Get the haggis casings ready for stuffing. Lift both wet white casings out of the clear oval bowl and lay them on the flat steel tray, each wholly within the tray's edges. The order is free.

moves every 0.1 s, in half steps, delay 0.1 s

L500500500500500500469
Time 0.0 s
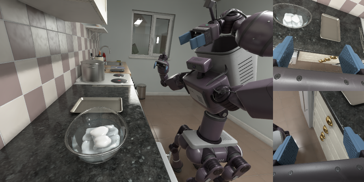C520 R555546533476547415404474513094e592595614 L548493391412548497488484598094e635510330

L493514493
L482534482
L467558467
L458576456
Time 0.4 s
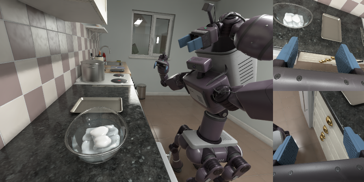C520 R555546533476547415404474513094e592595614 L546498388412548497488484598070e633514328

L455584452500498498500
L455586450
L453586452
L449586453500498498500
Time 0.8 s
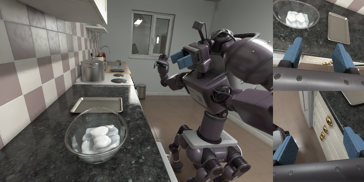C520 R555546533475547415404474513094e592595614 L535517377413549497488484598063e617541318

L445584453500496496500
L442578457499496494500
L434576460499494492500
L426574461499494490500
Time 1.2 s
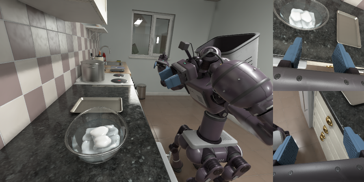C520 R555546533475547415404474513094e592595614 L524532369415552495485485598063e614554317

L424566465499492488500e474502504
L423556471499490488500e451512509
L417550476499490486500e429524515
L412546478498488484500e410532525
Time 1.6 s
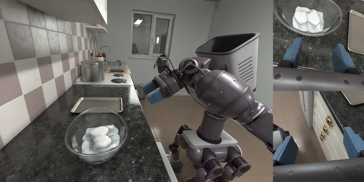C520 R554546533475547415404474513094e592595614 L506547362421560489477488597063e605557319

L406542481498488480500e399538534
L400540483498486478500e394534542
L400538485498486478500
L400538485498486478500
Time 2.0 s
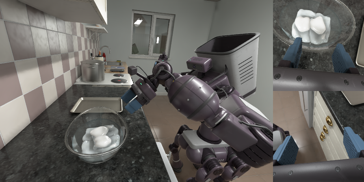C520 R555546533475547415404474513094e592595614 L486557358432571481467494594063e584564328

L406534485498486480500
L422526487498488484500
L443518491499492488500
L471508495
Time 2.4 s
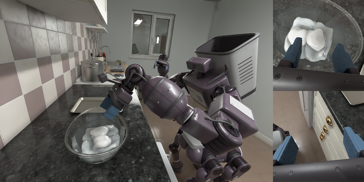C520 R554546533475547415404474513094e592595614 L470563356444579475459500591063e568565338

hold
hold
hold
L498500500
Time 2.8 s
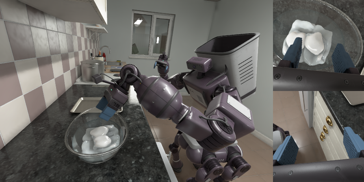C520 R555546533475547415404474513094e592595614 L469563355444579474459500591063e567564339

L500502500
L496520500503498494500
L494546499507498487500
L488570499508500483500
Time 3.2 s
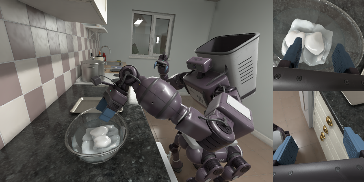C520 R555546533475547415404474513094e592595614 L468566355446581475458500591063e567565339

L488578497507502485500
L488570497505500489500
L490560497
L490554497502500498500
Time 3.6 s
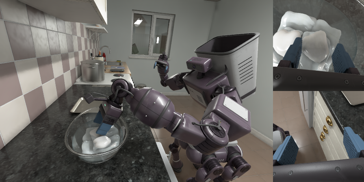C520 R555546533475547415404474513094e592595614 L466581355454586479458500591063e565570341

L491548495
L494530497
L498512498
L500500500
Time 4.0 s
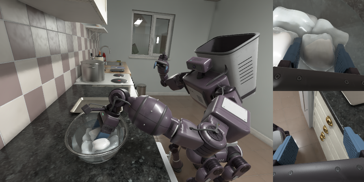C520 R554546533476547415404474513094e592595614 L464589354455587479458500591063e565574342

hold
hold
hold
L500500500500500500490
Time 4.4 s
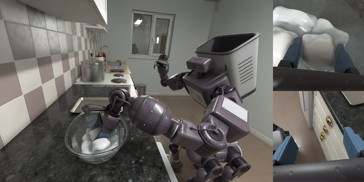C520 R554546533476547415404474513094e592595614 L464589354455587479458500591063e565574342

L500500500500500500490
L500500500500500500490
hold
L500500500500500500490
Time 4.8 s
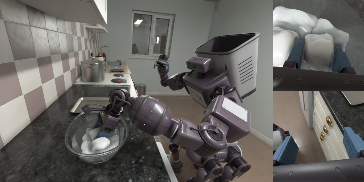C520 R555546533476547415404474513094e592595614 L464589354455587479458500591053e565574342

L500500500500500500490
L500500500500500500490
hold
L500500500500500500490
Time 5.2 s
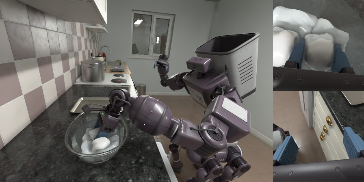C520 R555546533476547415404474513094e592595614 L464589354455587479458500591044e565574342

L500500500500500500490
L500500500500500500490
L500500500500500500490
L500500500500500500490
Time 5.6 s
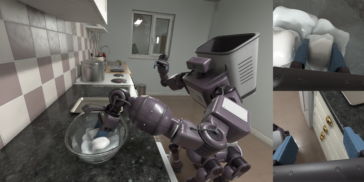C520 R555546533476547415404474513094e592595614 L464589354455587479458500591033e565574342

L498500500500500500490
L498500500500500500490
L500500500500500500490
L500500500500500500490
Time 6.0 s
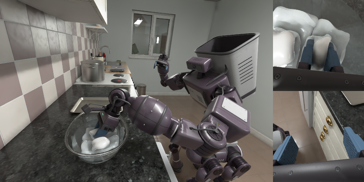C520 R554546533476547415404474513094e592595614 L464589354455587479458500591023e565574342

L500500500500500500490
L500502500500500500490
hold
L500500500500500500493
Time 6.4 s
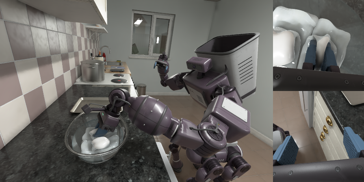C520 R555546533476547415404474513094e592595614 L464589354455587479458500591013e565574342

L500498500500500500493
hold
hold
hold
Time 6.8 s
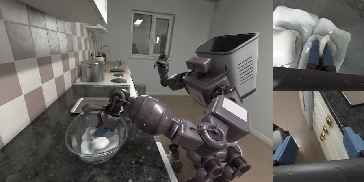C520 R555546533476547415404474513094e592595614 L464589354455587479458500591005e565574342

hold
hold
hold
hold
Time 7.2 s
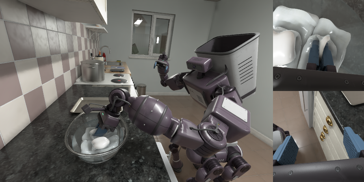C520 R555546533476547415404474513094e592595614 L464589354455587479458500591005e565574342

hold
hold
hold
hold
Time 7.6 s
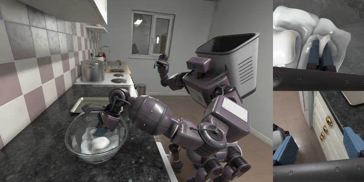C520 R555546533476547415404474513094e592595614 L464589354455587479458500591005e565574342

hold
hold
hold
hold
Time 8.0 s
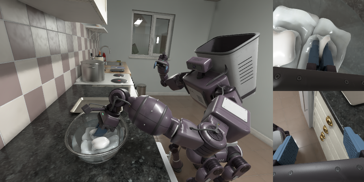C520 R555546533476547415404474513094e592595614 L464589354455587479458500591005e565574342

hold
hold
hold
hold
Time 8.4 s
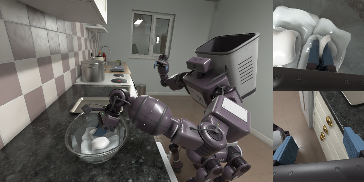C520 R555546533476547415404474513094e592595614 L464589354455587479458500591005e565574342

hold
hold
hold
hold
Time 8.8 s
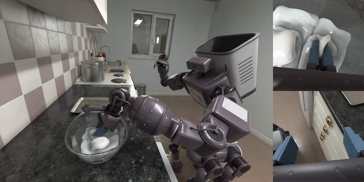C520 R555546533476547415404474513094e592595614 L464589354455587479458500591005e565574342

hold
hold
hold
hold
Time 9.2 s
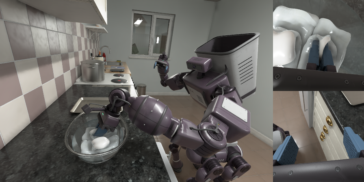C520 R555546533476547415404474513094e592595614 L464589354455587479458500591005e565574342

hold
hold
L498480500498500504500
L498454500497500506500
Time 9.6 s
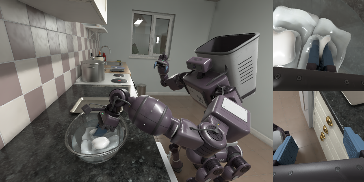C520 R555546533476547415404474513094e592595614 L464588354455587479458500591005e565574342

L498430498495500509500
L498424498495500511500
L498418498495502511500
L500412502497504510500
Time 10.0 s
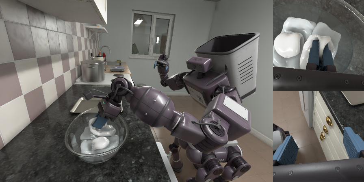C520 R555546533475547415404474513094e592595614 L464574354449583476458500591005e565569342

L503400506497508510500
L507394509497510508500
L509392509497512508500
L509392511497512510500
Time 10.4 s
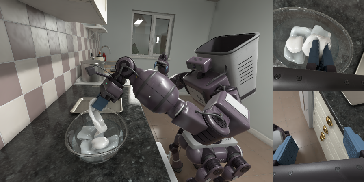C520 R555546533476547415404474513094e592595614 L464554355442579478464499593005e563561342

L509392511497514510500
L509392513497514508500
L511390513497514508500
L511390513497512510500
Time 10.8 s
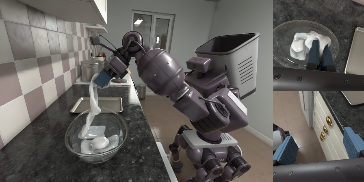C520 R554546533476547415404474513094e592595614 L467528358435574483474499597005e561549344

L511392511497512510500
L509398511497512508500
L507414509499510506500
L507434507499508506500
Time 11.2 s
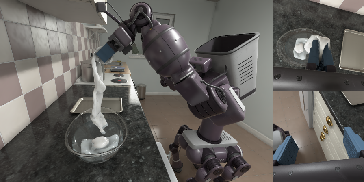C520 R555546533476547415404474513094e592595614 L469507360429569487482500598005e559538349

L504462504
hold
hold
L500500500
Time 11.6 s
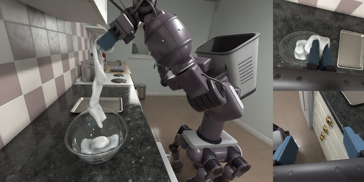C520 R554546533476547415404474513094e592595614 L469503361428568488484500599005e559535350

hold
hold
hold
hold
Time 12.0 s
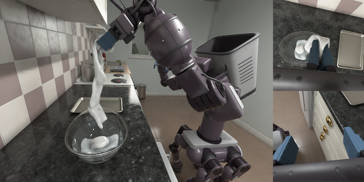C520 R555546533475547415404474513094e592595614 L469502361428568488484500599005e559535350

hold
hold
hold
hold
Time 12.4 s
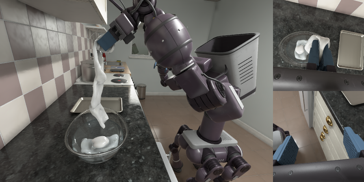C520 R555546533476547415404474513094e592595614 L469502361428568488484500599005e559535350

hold
hold
hold
hold
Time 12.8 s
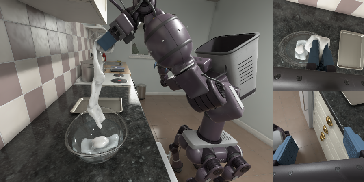C520 R554546533476547415404474513094e592595614 L469502361428568488484500599005e559535350

hold
hold
hold
hold
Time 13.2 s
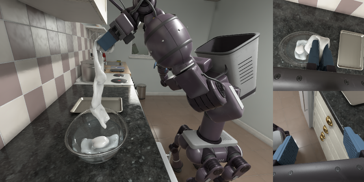C520 R554546533476547415404474513094e592595614 L469502361428568488484500599005e559535350

hold
hold
hold
hold
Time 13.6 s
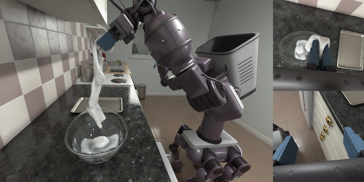C520 R554546533476547415404474513094e592595614 L469503361428568488484500599005e559535350

hold
hold
hold
hold
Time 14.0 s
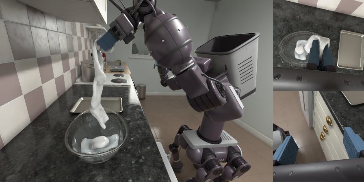C520 R554546533476547415404474513094e592595614 L469502361428568488484500599005e559535350

hold
hold
hold
hold
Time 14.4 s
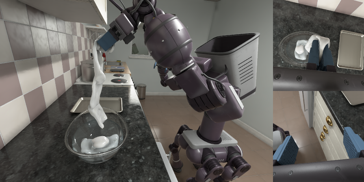C520 R554546533476547415404474513094e592595614 L469503361428568488484500599005e559535350

hold
hold
hold
hold
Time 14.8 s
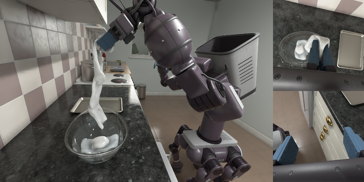C520 R554546533476547415404474513094e592595614 L469503361428568488484500599005e559535350

hold
hold
hold
hold
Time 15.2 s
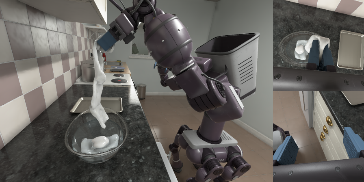C520 R554546533476547415404474513094e592595614 L469503361428568488484500599005e559535350

hold
hold
hold
hold
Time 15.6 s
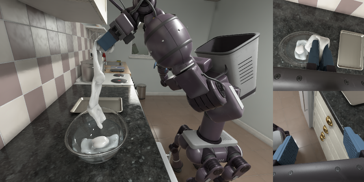C520 R554546533476547415404474513094e592595614 L469503361428568488484500599005e559535350

hold
hold
hold
hold
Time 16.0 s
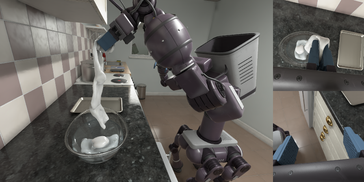C520 R554546533476547415404474513094e592595614 L469503361428568488484500599005e559535350

hold
hold
hold
hold
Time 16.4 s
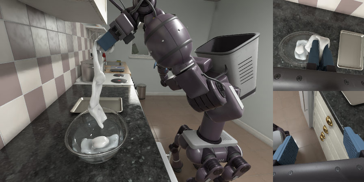C520 R554546533476547415404474513094e592595614 L469503361428568488484500599005e559535350

hold
hold
hold
hold
